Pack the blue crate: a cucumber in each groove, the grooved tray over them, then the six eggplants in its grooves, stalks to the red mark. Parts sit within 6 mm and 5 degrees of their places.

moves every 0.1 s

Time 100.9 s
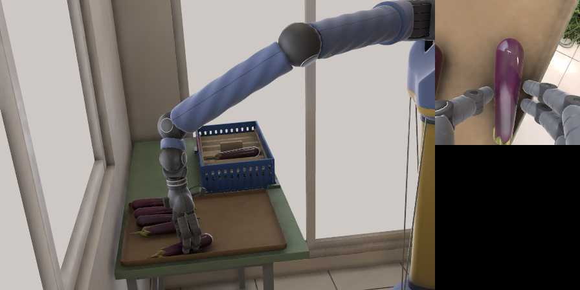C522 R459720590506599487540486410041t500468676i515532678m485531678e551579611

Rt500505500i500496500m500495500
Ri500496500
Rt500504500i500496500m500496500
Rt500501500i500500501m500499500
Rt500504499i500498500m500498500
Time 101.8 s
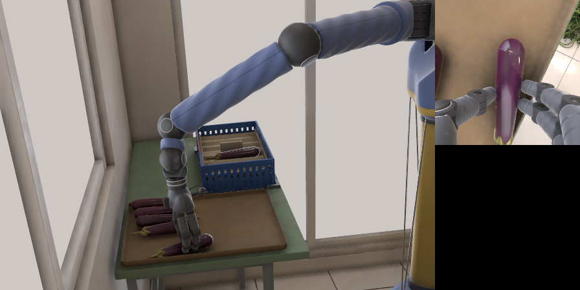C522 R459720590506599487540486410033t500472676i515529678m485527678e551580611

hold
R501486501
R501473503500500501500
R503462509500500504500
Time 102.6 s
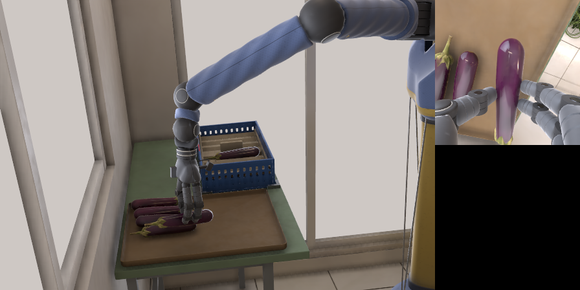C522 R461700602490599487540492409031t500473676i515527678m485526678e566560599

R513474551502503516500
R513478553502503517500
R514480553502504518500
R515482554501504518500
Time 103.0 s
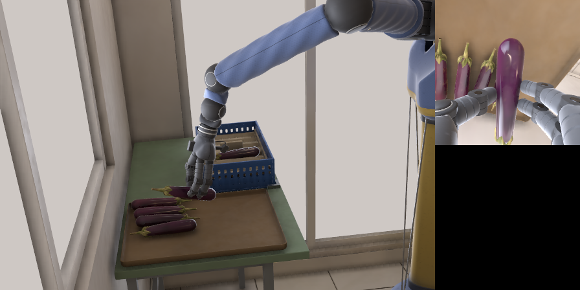C522 R465690624466593489537503407031t500473676i515527678m485526678e581555589

R515484554501504517500
R514486554501504516500
R514487555501505515500
R514488555501505514500
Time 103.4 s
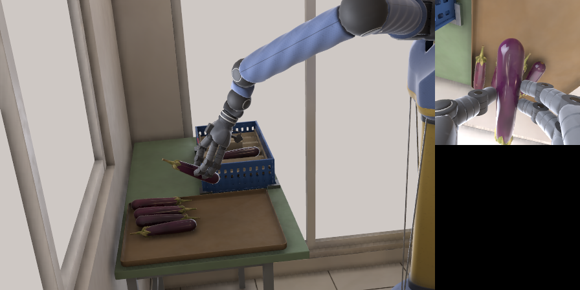C522 R471684646444582492529511405031t500473676i515527678m485526678e587557585

R514489555500505513500
R514490555500505510500
R514490555501505508500
R514491555501505506500
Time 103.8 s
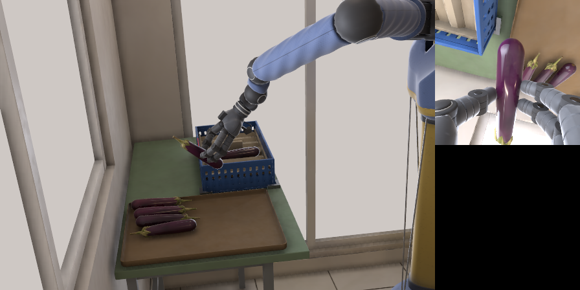C522 R476680670431573497521515403031t500473676i515527678m485526678e584561586

R514492555500505503500
R513492555500505500500
R512492555501505498500
R512493555501505496500e462490533
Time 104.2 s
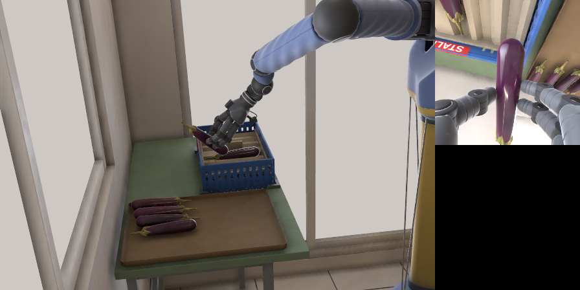C522 R481677693430572502513516402031t500473676i515528678m485526678e570560596

R513493555502505494500e461487538
R513494555502504491500e462488540
R512495556502504489500
R511497555502504487500
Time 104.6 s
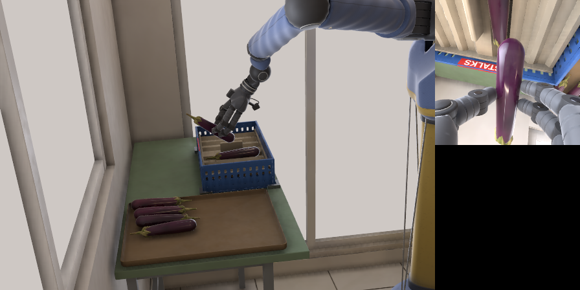C522 R486676714438578508509517402031t500473676i515527678m485526678e554554613

R512497555503505486500
R512499555503504486500
R511500555503504485500
R511503555504504484500
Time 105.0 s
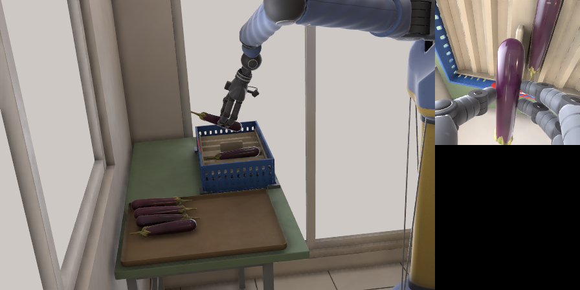C522 R491676738456589514507519402031t500473676i515527678m485526678e542554629

R511505555504503484500
R511509554504503484500
R511513553504503485500
R510519548504503486500
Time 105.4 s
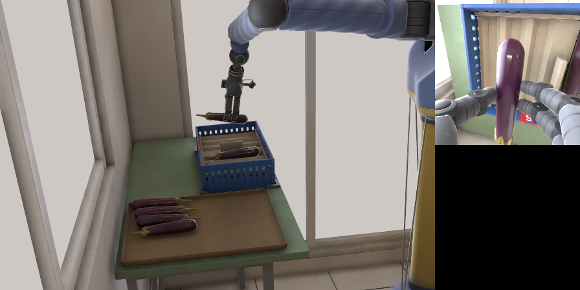C522 R497681764482596521508523403031t500473676i515528678m485526678e531561644

R509525542504502487500
R506528529503501490500
R504526516502501494500
R503515506
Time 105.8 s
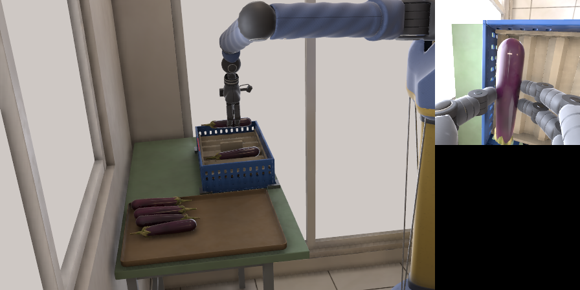C522 R499692776496597525509525404031t500473676i515527678m485526678e525570655

R502504502501500499500
hold
hold
R501510500
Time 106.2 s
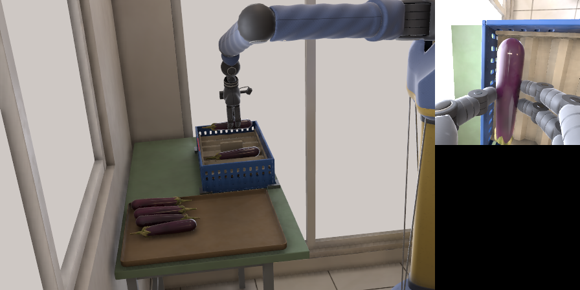C522 R500695777498597526510526404031t500473676i515528678m485526678e525571655

R501522500
R501523501
R501517501
R501508501
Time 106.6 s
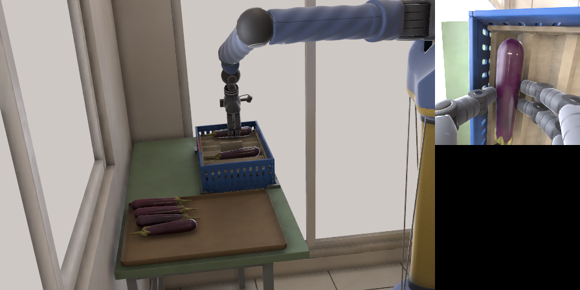C522 R499703777498597526510526404031t500473676i515528678m485526678e524575658

hold
hold
hold
Rt500505498i500495499m500496499
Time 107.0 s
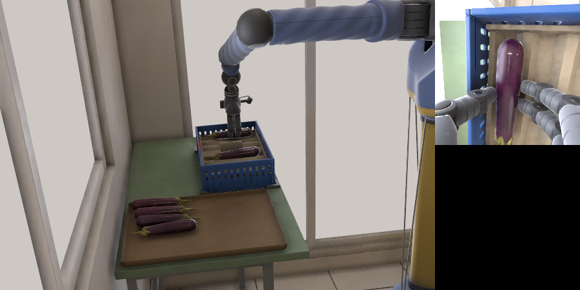C522 R499704777498597526510526404031t500473676i515528678m485526678e524575658

Rt500502500i500498500m500498500
Rt500499500i500501500m500501500
Rt500498500i500502500m500502500
Rt500497500i500504500m500504500
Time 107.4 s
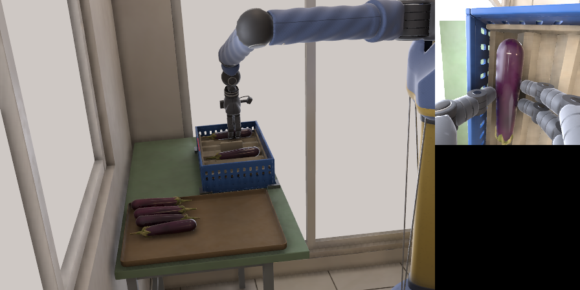C522 R499705778498597526510526404033t500472677i515528678m485527678e524575658

Ri500502500m500503500
Rt500497500
Rm500501500
R501497500
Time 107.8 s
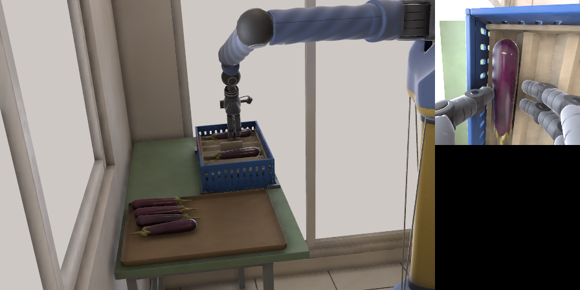C522 R499704777498597526510526404040t500468677i515531678m485530678e524575658

R501486497m500501500
R500474492500499502500
R496469478499499506500
R493472465498500510500t500497500i500503500m500503500
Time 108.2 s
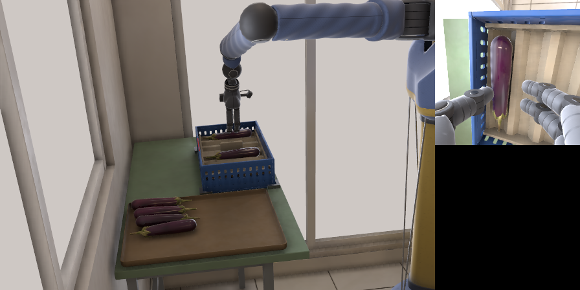C522 R497695770492596525509526404040t500468677i515531678m485531678e527570652

R490477455498500513500e519483463
R488482451498500515500t500496500i500504500m500504500e521487462
R487486449497499516500t500497500i500503500m500503500
R487489448497499516500
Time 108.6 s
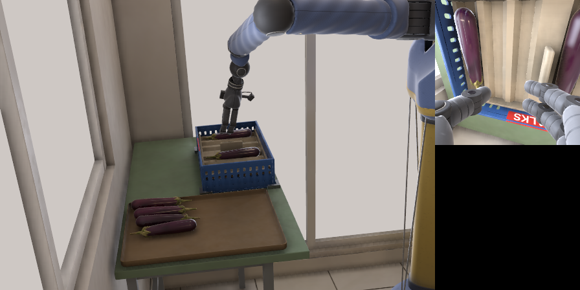C522 R491688749471593522504524403049t500463677i515535678m485535678e536562635

R488491448497499517500
R488492447497499517500
R487493447497499516500
R486495446498499514500
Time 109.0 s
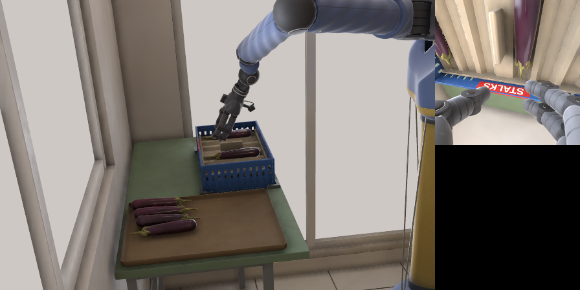C522 R485685729452586518500521402050t500463677i515535678m485535678e549559617

R487496447498499512500
R486497447498499511500
R486497447498499509500
R485498447499499506500
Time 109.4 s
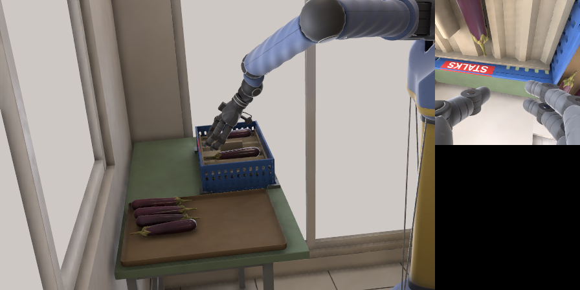C522 R477684702438577515498518402050t500463677i515535678m485535678e565562600

R485498446499499502500
R485498447499499500500
R484499447500498497500e523494485
R484500447500498494500e516491491
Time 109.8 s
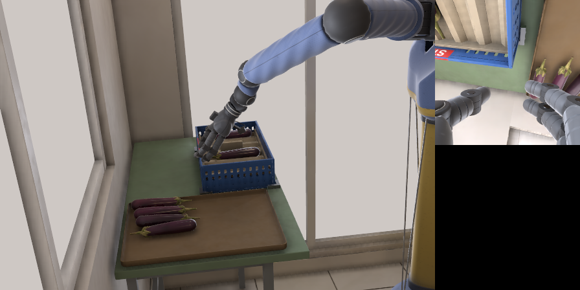C522 R471684682439578514500517402050t500463677i515535678m485535678e578561590

R484499447500499491500
R484500446500499488500
R483502446500499486500
R483503447500499485500
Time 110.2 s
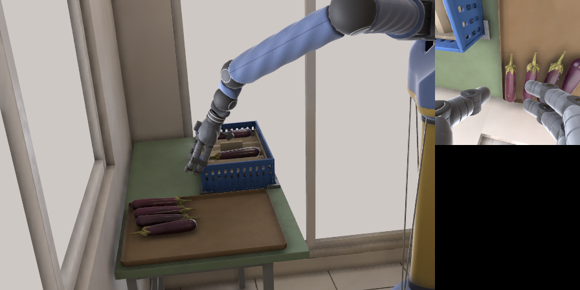C522 R462686656455588513505517402050t500463677i515535678m485535678e581556589

R483505447500499484500
R483507447500499483500
R483509447500499483500
R483511449500499484500
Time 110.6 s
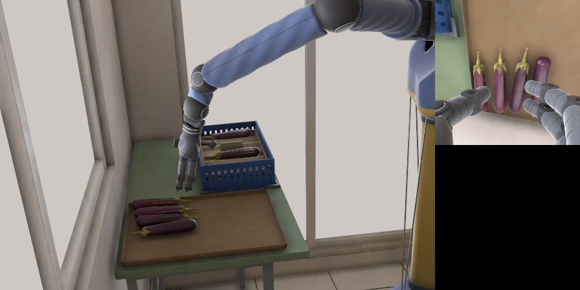C522 R455691633477596514510517402050t500463677i515535678m485535678e573554595

R484516450499499484500
R486521455499499486500
R490524468499500489500
R494525480499500493500
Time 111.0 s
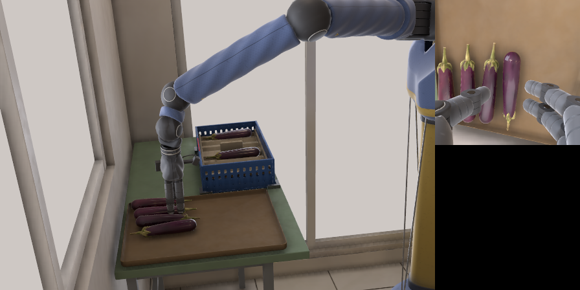C522 R450699617495599515513516402050t500463677i515535678m485535678e557562607

R498515492499500496500
hold
hold
hold
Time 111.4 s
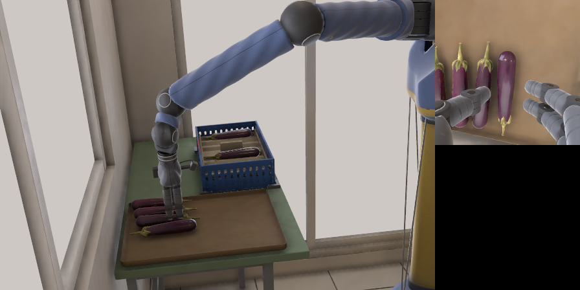C522 R449703614498599514514515402050t500463677i515535678m485535678e553565611

R502499501
hold
R501501501
R502501501
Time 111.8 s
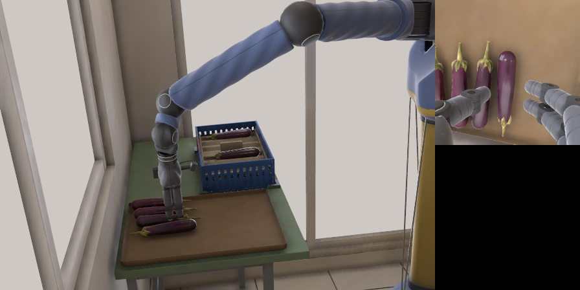C522 R449704615498599514514514402050t500463677i515535678m485535678e553566611

hold
R502498500
hold
hold
R496508501501499501500
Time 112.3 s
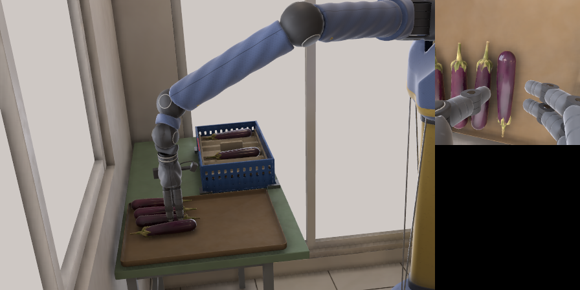C522 R449704614498599514514514402050t500463677i515535678m485535678e553566611

R490519501503499501500
R490529501504499501500
R493531502504499501500
R499526503
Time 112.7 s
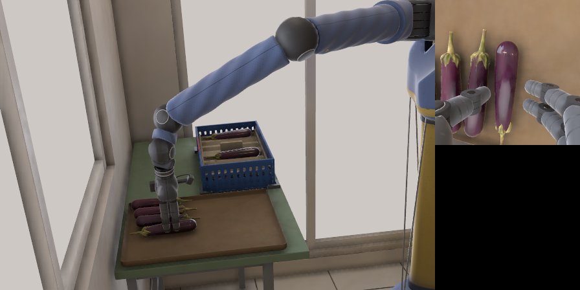C522 R445716615497598520515520403050t500463677i515535678m485535678e549578613

R501517503501500501500t500504500i500496500m500496500
R502507504t500503500i500498500m500498500
R502501506t500503500i500497500m500497500
R501498505t500503500i500498500m500498500
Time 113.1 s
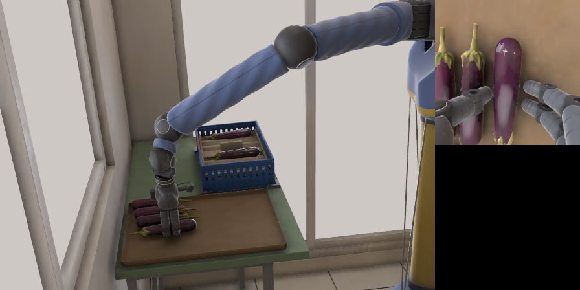C522 R444721616497598521515521403045t500466677i515533678m485533678e549582613

Rt500505499i500496499m500495499
Rt500501500i500499500m500499500
Rt500504500i500496500m500496500
Rt500504500i500496500m500496500
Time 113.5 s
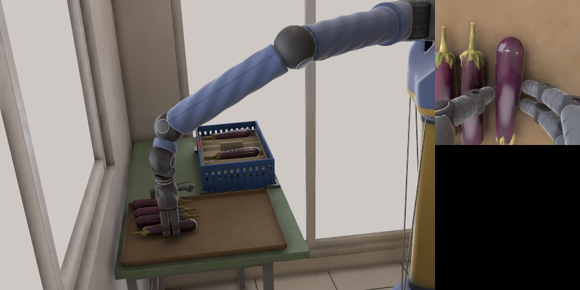C522 R444721617497598521515521403037t500470677i515530678m485529678e548582614

Rm500495500
Rt500499500i500501500m500499500
Rt500503499i500498499m500499499
Rt500506498i500496499m500497499
Rt500509498i500494499m500495499
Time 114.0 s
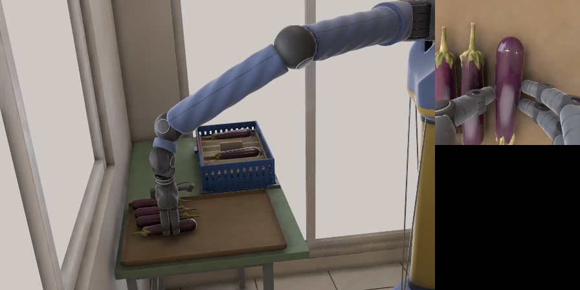C522 R444721617497598521515521403035t500471676i515529678m485528678e548582614

Ri500494499m500494499
hold
Rt500507498i500493498m500494498
hold
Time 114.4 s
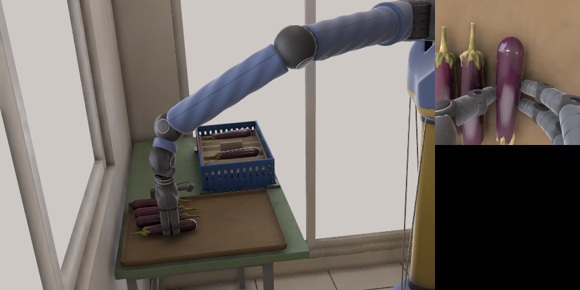C522 R444721617497598521515521403033t500472676i515528678m485527678e548582614

hold
hold
R502497501
R503496501
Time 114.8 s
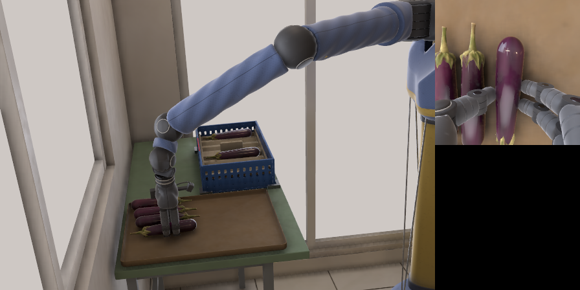C522 R444721617497598521515521403033t500472676i515528678m485527678e549582614

hold
R502497500
hold
hold
R503488501
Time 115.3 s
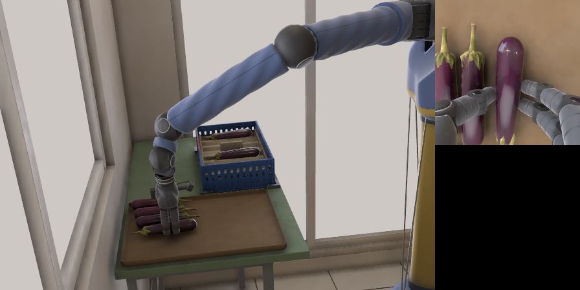C522 R444721617497598521515521403033t500472676i515528678m485527678e549581613

R505478502
R511471509498500503500
R518469520497500507500
R524470529495500510500
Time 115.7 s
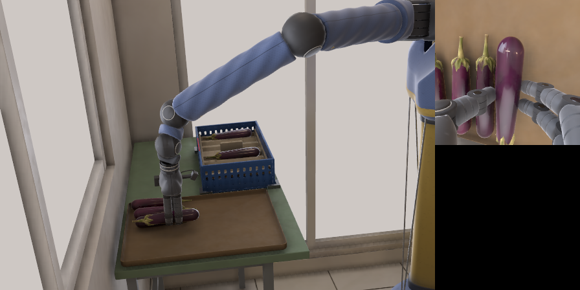C522 R448711621492598518514519403033t500472676i515528678m485527678e556570606

R527472533494500512500e534478472
R529475538493500513500e533482475
R529476540493500514500e528483481
R530478542493500513500
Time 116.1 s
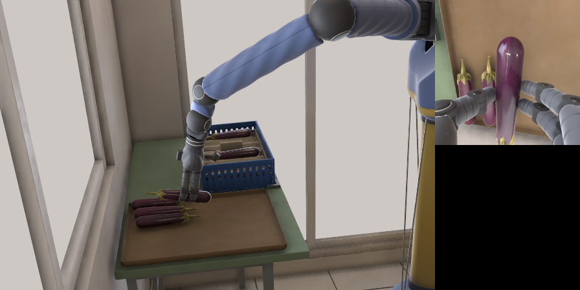C522 R458701633476597508512511401033t500472676i515528678m485527678e571559595

R531479542492499512500
R531481542492498510500
R531481543492498507500
R531483543492498503500
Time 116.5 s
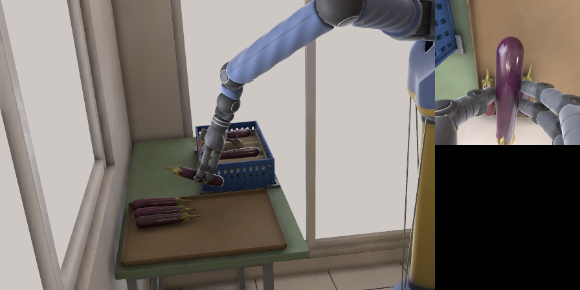C522 R472692653459591495513500401033t500472676i515528678m485527678e574550596

R530484543492498499500
R529486543493498495500
R529486543493498491500
R530488544493498488500
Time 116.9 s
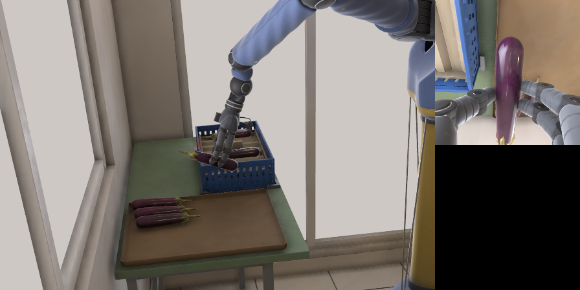C522 R483687668462591485515490402033t500472676i515528678m485527678e562540611

R530490544493498485500
R530493544494499483500
R529497544495499483500
R528504542495499483500
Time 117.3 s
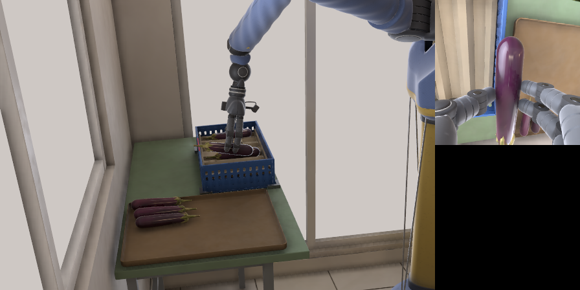C522 R497684689484595475513477404033t500472676i515528678m485527678e547535631

R527512540495500484500
R519519530497500487500
R512523518498500491500
R506516508499500495500
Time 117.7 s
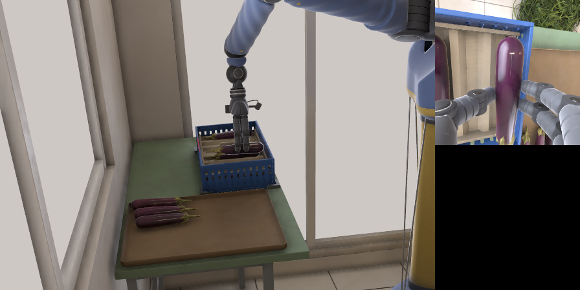C522 R506692701501595470508470405033t500472676i515528678m485527678e536541647

hold
hold
hold
R499507501
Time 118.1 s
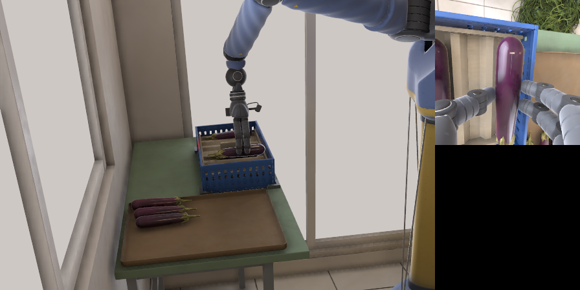C522 R507694702502595470507470405033t500472676i515528678m485527678e535542648

R497516501
R497519501
R499518500
R501514500500500500500
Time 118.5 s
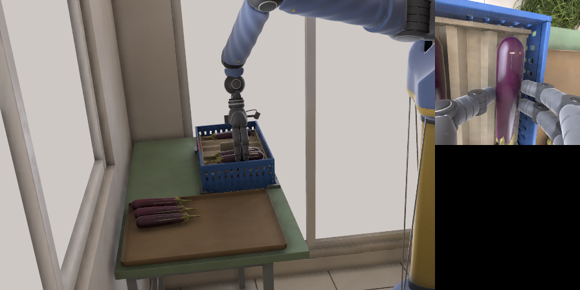C522 R505702702503595470507469405033t500472676i515528678m485527678e532547651

R502510500
R502504501500500500500
hold
hold
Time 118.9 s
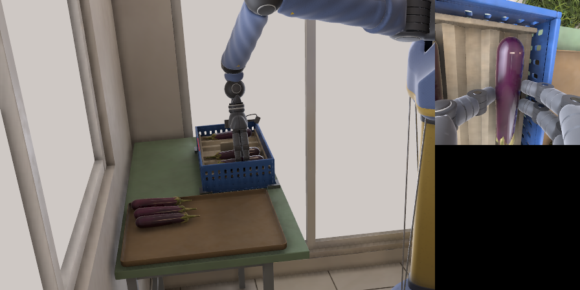C522 R505705702503595470507469405033t500472676i515528678m485527678e531549651

Rt500506498i500496499m500496499
Rt500502500i500499500m500499500
Rt500499500i500501500m500501500
Rt500498500i500502500m500502500
Rt500498500i500502500m500502500
Rt500497500
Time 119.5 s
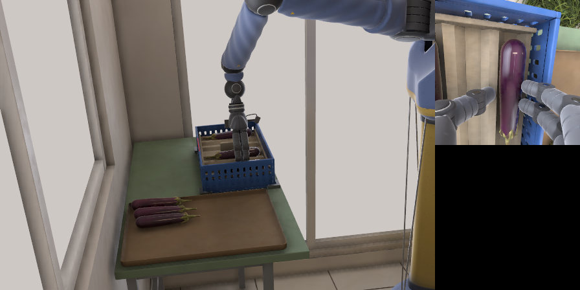C522 R505705702503595470507469405036t500471677i515530678m485528678e531549651

R501496500
R501485500m500501500
R499472498500500501500m500501500
R492465490502500504500
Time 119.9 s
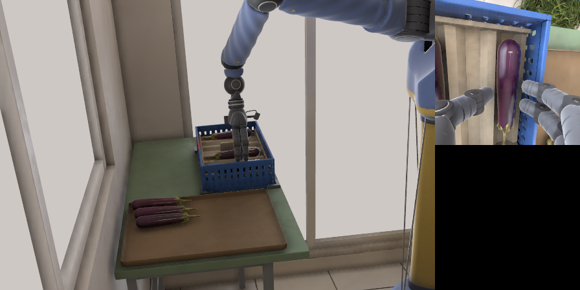C522 R505701701503595469507469405039t500468677i515530678m485530678e533546650

R485466481503500506500t500497500i500503500m500504500
R477473471505500508500
R470482466506501510500t500496500i500504500m500504500
R467491462506501510500t500497500i500503500m500503500
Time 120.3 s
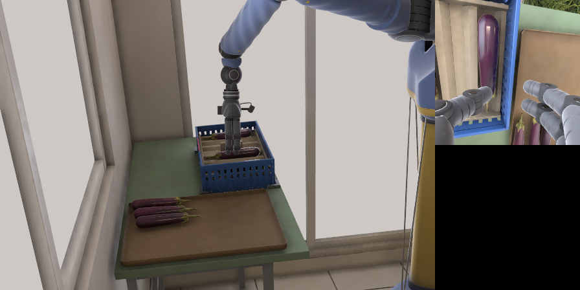C522 R497689692494597475510476404045t500466677i515533678m485533678e544538634

R466496461506501510500
R465500461507502509500
R466502461508502508500i500501500
R467505460508502506500
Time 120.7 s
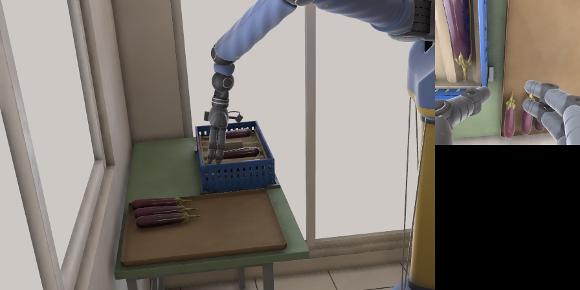C522 R481688676481597485510486401049t500463677i515535678m485535678e555540618

R466507460509502504500
R465508461509502501500
R465509461509502498500
R465510462509502496500
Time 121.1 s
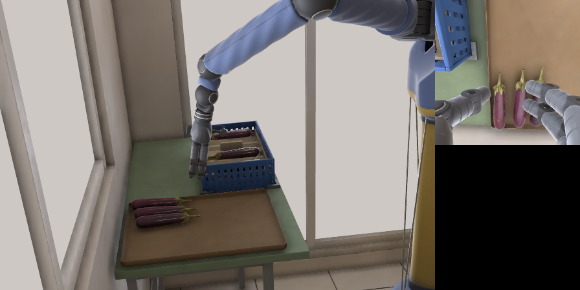C522 R463692657479598500507501400050t500463677i515536678m485535678e561549607

R465511462509502495500
R466511462508501494500
R466512462508501493500
R466513463507501492500
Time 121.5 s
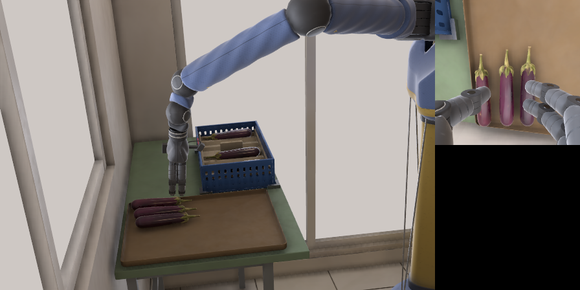C522 R448698640489599513506514401050t500463677i515536678m485535678e556560609

R467514464506500492500e459533540
R472513470504500494500e462531540
R479510478502500497500
R490503488
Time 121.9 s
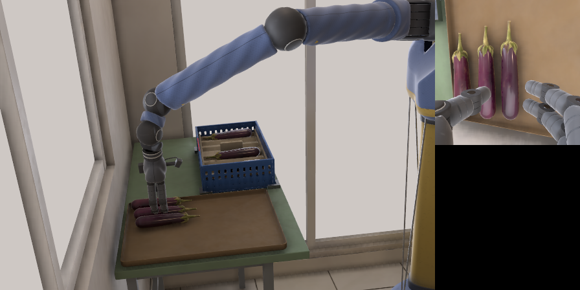C522 R435705627499598521507521403050t500463677i515536678m485535678e542571623

hold
R503497500
hold
R501499501500500500500
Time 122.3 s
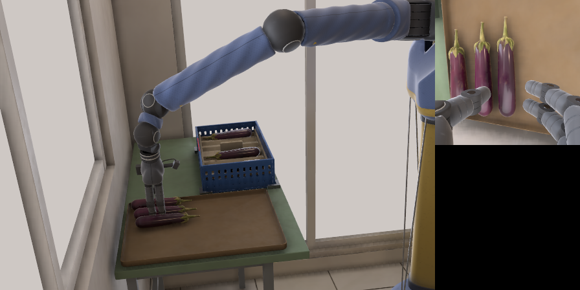C522 R435705626499598521507521402050t500463677i515536678m485535678e542572624

hold
R502505502500498500500
R504514504500496500500
R504522506500494500500
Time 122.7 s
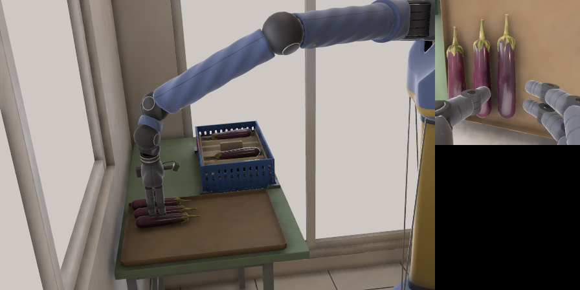C522 R435708627499598521509521403050t500463677i515536678m485535678e541574624

R503527506500494500500
R502526504500495500500
R502520504
R502511504499499501500t500502500i500499500m500499500
